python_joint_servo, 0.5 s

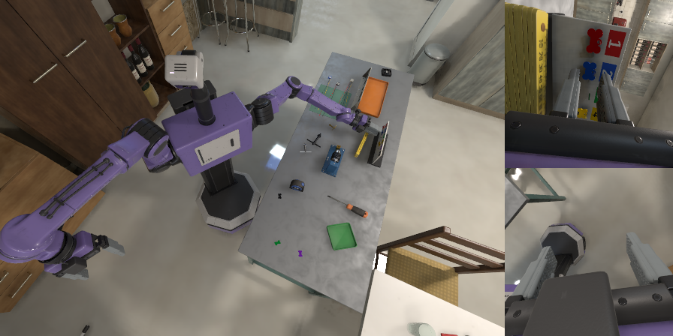R joints 159 -13 -64 81 79 -121 -19, 412 -457 458, 20 8 -98, 9 -99 -7, 94. L joints 115 124 50 77 65 -12 108, 335 843 72, 79 58 -19, 17 8 98, 26. Torso joints 746. Base. Camera 660 -125 1119, -40 21 -89, 49 87 -1
right.servo_j([2.774, -0.221, -1.118, 1.406, 1.373, -2.114, -0.324])
right.gripper.move(0.094)
left.servo_j([2.008, 2.161, 0.879, 1.353, 1.128, -0.203, 1.888])
left.gripper.move(0.026)
torso.move(0.746)
base.move(0.000, 0.000, 0.000)

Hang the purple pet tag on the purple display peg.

right.servo_j([2.773, -0.223, -1.118, 1.409, 1.372, -2.111, -0.326])
left.servo_j([1.714, 2.215, 1.267, 1.833, 0.777, 0.515, 1.577])
torso.move(0.747)
